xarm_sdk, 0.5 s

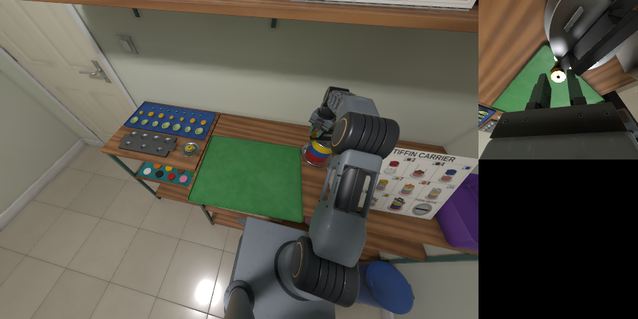R 635 -39 184, 1 0 -100, -51 -86 0, 30. Base. Head 14 55. Camera 9 184 744, 55 14 -82, 25 -97 0
arm.set_servo_cartesian([634.9, -38.9, 183.6, -179.9, -0.4, -30.4])
arm.set_gripper_position(270)
base.move(0.0, 0.0, 0.0)
head.move(14.5, 55.5)

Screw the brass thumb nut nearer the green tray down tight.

arm.set_servo_cartesian([635.1, -38.9, 183.8, -180.2, -0.5, 32.5])
